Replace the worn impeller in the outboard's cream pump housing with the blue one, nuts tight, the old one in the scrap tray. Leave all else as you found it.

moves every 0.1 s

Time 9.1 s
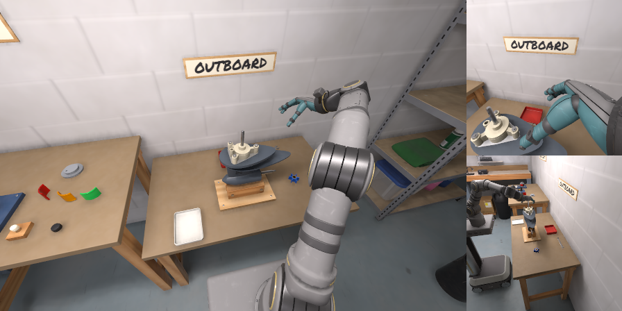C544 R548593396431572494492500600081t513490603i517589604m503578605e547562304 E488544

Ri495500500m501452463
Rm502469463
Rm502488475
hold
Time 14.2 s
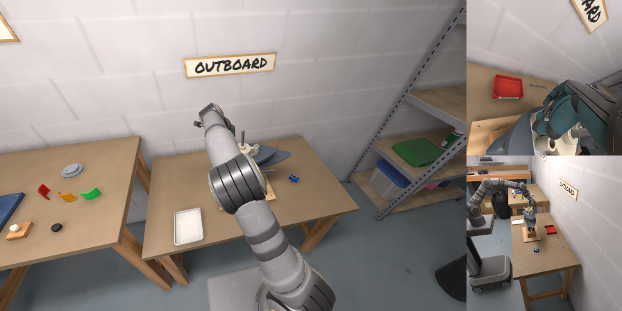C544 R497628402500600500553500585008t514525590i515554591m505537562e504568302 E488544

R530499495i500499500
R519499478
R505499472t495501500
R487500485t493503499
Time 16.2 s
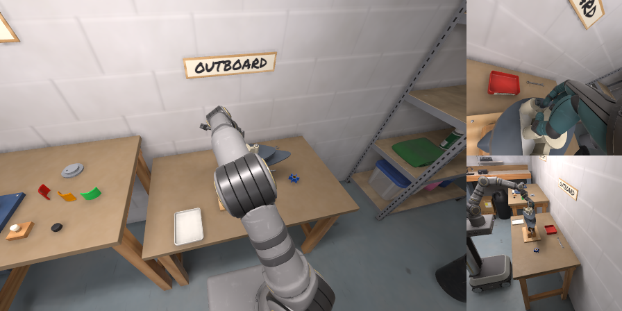C544 R501627396500600500553500585008t514524591i515554592m505537562e507564298 E488544

R472500505t500501499
R483500522
R497501527
R519501513i500496498
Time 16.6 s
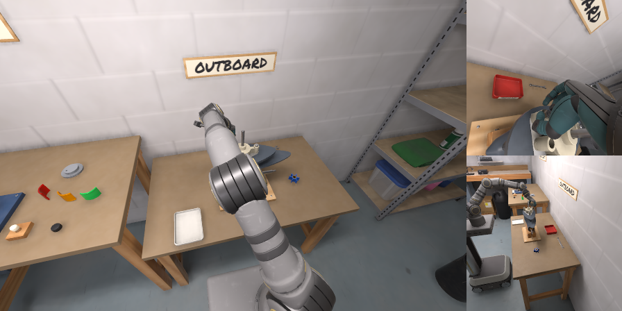C544 R497628402500600500553500585007t514525590i515554592m505537562e504568302 E488544

R530500495i500499499
R519499478e505483479
R504499473
R484500487t496503499
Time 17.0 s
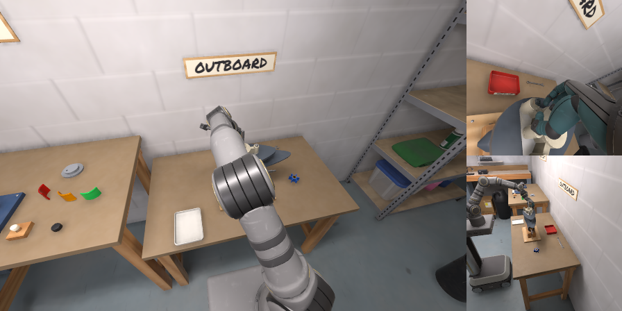C544 R501627396500600500553500585008t515524590i515553591m505537562e506564298 E488544

R472500505t499501500
R483500523
R497500527
R519500513
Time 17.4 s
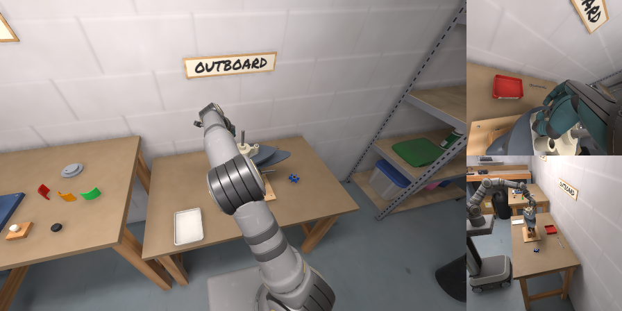C544 R497627402500600500553500585008t514525591i515554591m505537562e504569302 E488544

R530500495i500499500
R519499478
R506499472
R497500479t496504498
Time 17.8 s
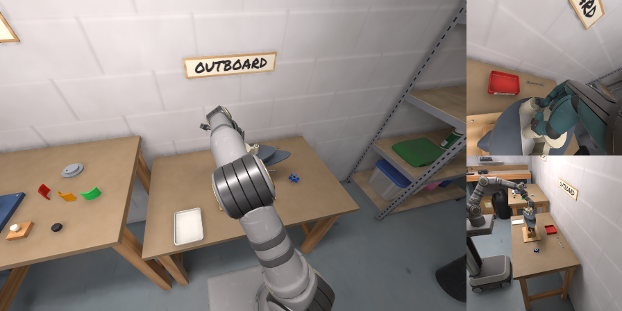C544 R501627395500600500553500585008t515524591i515554592m505537562e506564298 E488544

Rt499501499
hold
hold
hold
R487499508
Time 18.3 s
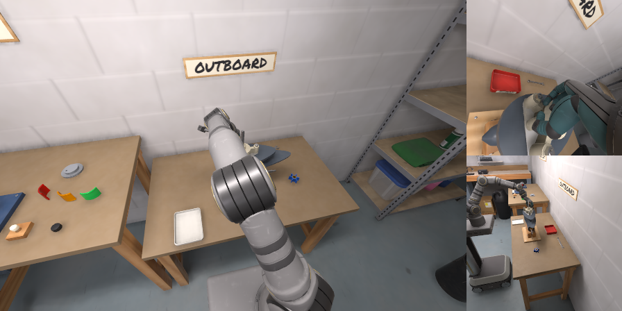C544 R500627394500600500553500585007t514525590i515554592m505537562e506563296 E488544

R477498517500499500500
R484499526
R496500529
R518500513
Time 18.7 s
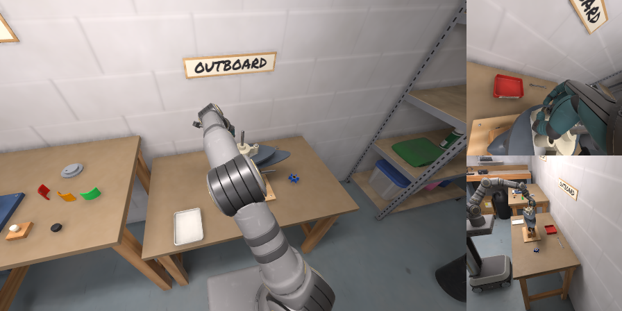C544 R496627401500600500552500585008t514525590i515555592m505537562e504568302 E488544

R530499494500500500500
R518499478
R504499474
R483499487t497503499
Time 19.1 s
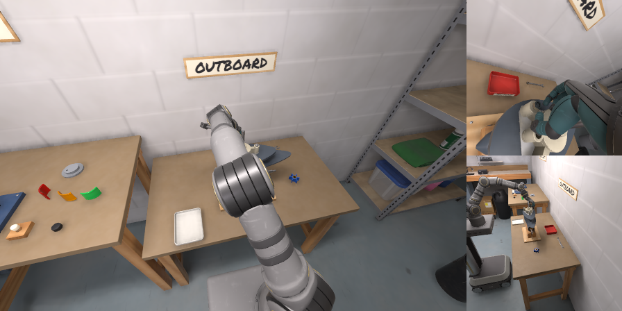C544 R501627397500600500553500585008t515524590i515554592m505537562e506564298 E488544

R472500505
R483500522t500501500
R497501527t501500500
R519500513i501495498
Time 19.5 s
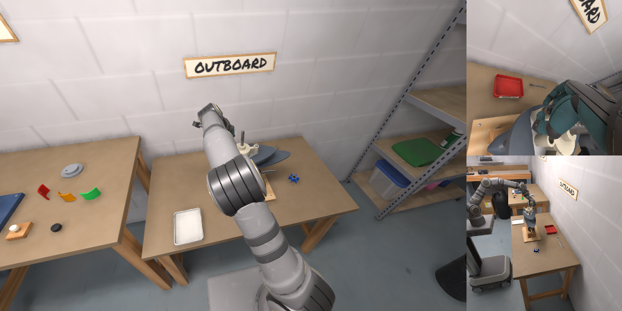C544 R496627401501600500553500585007t514526590i515555592m505537562e504568302 E488544

R530499495i500499499
R519499478
R504500473t496503499i500501500
R483500487
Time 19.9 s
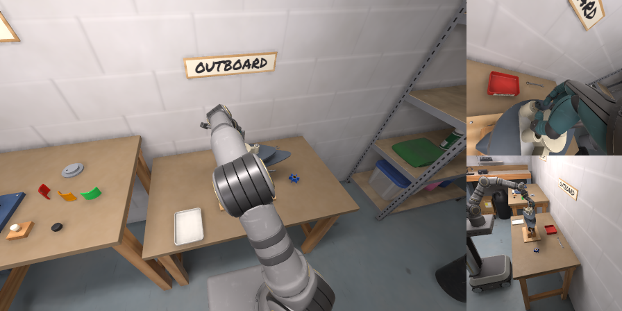C544 R502627396500600500553500585008t515524591i515554591m505537562e506564298 E488544

R471500505t499501500
R483500522
R497501527i501495499
R519500514i500495499
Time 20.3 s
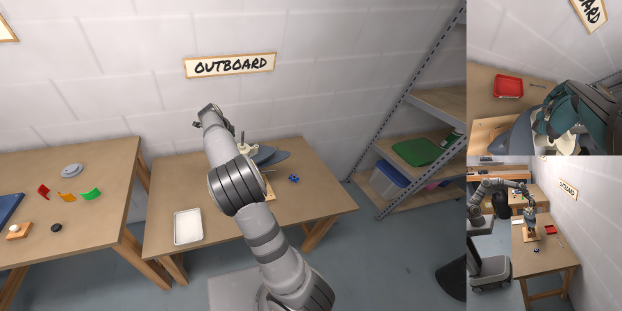C544 R496627400501600500553500585008t514525590i515555592m505537562e504568302 E488544

R530499495i500498500
R519499478
R504500473
R483500487
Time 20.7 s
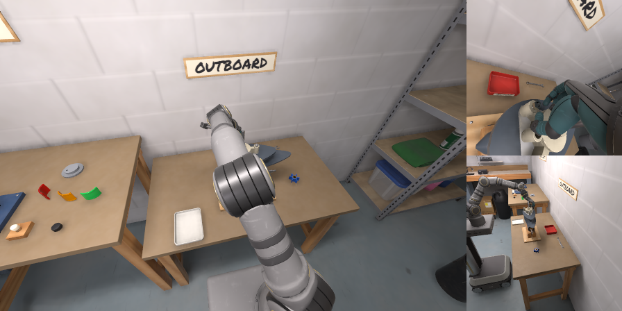C544 R502627396500600500553500585008t515524591i515554592m505537562e506564298 E488544

R471500505
R483500522
R497501528
R519501514i501495498
